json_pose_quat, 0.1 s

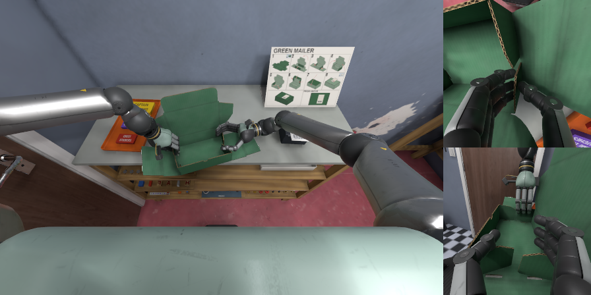R 526 0 908, -28 96 -7, 93 29 21, 59, tips 0 -39 145, 23 37 147, 0 37 147, -23 38 147. L 497 219 879, 16 -19 -97, -10 97 -20, 1, tips 0 10 144, 23 -10 146, 0 -9 146, -23 -7 147. Base. Head 0 57. Camera 123 0 1466, 54 0 -84, 0 -100 0
{"right": {"position": [0.526, 0.000, 0.908], "rotation": [0.499, -0.372, -0.629, -0.465], "gripper": 0.059, "thumb": [0.000, -0.039, 0.145], "index": [0.023, 0.037, 0.147], "middle": [0.000, 0.037, 0.147], "ring": [-0.023, 0.038, 0.147]}, "left": {"position": [0.497, 0.219, 0.879], "rotation": [0.075, -0.059, 0.991, -0.098], "gripper": 0.001, "thumb": [0.000, 0.010, 0.144], "index": [0.023, -0.010, 0.146], "middle": [0.000, -0.009, 0.146], "ring": [-0.023, -0.007, 0.147]}, "base": [0.000, 0.000, 0.000], "head": [0.000, 0.994]}

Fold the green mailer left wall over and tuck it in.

{"right": {"position": [0.525, -0.001, 0.898], "rotation": [0.501, -0.374, -0.626, -0.466], "gripper": 0.062, "thumb": [0.000, -0.042, 0.144], "index": [0.023, 0.038, 0.147], "ring": [-0.023, 0.037, 0.146]}, "left": {"position": [0.497, 0.219, 0.883], "gripper": 0.002, "thumb": [0.000, 0.011, 0.144], "index": [0.023, -0.012, 0.146], "middle": [0.000, -0.011, 0.146], "ring": [-0.023, -0.009, 0.147]}}
